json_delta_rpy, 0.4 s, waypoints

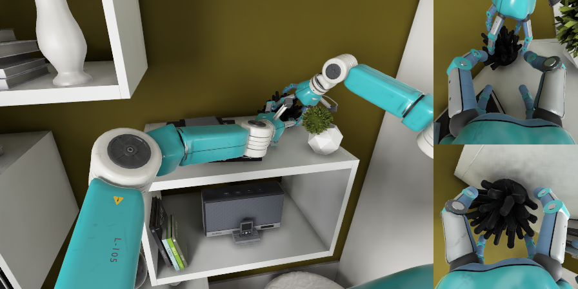R 694 -289 426, 68 21 -70, -11 98 19, 113, tips 0 -63 123, 63 0 123, 0 63 123, -67 0 123. L 595 -180 424, 74 -65 -16, -62 -76 21, 80, tips 0 46 123, 47 0 123, 0 -47 123, -47 0 123. Camera -15 166 689, 87 -23 -44, -27 -96 -2

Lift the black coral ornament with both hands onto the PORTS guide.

{"right": {"position": {"x": 9.8, "y": 3.2, "z": -10.6}, "rotation": {"roll": 0.0, "pitch": 0.1, "yaw": 0.0}, "grip": 0.79, "thumb": {"thumb_x": 0.0, "thumb_y": 4.9, "thumb_z": 0.0}, "index": {"index_x": -6.8, "index_y": 0.0, "index_z": -0.1}, "middle": {"middle_x": 0.0, "middle_y": -8.4, "middle_z": -0.1}, "ring": {"ring_x": 1.8, "ring_y": 0.0, "ring_z": 0.3}}, "left": {"position": {"x": 0.7, "y": 0.1, "z": -0.2}, "thumb": {"thumb_x": 0.0, "thumb_y": 0.5, "thumb_z": 0.0}, "index": {"index_x": 0.3, "index_y": 0.0, "index_z": 0.0}, "middle": {"middle_x": 0.0, "middle_y": -0.3, "middle_z": 0.0}, "ring": {"ring_x": -0.3, "ring_y": 0.0, "ring_z": 0.0}}}
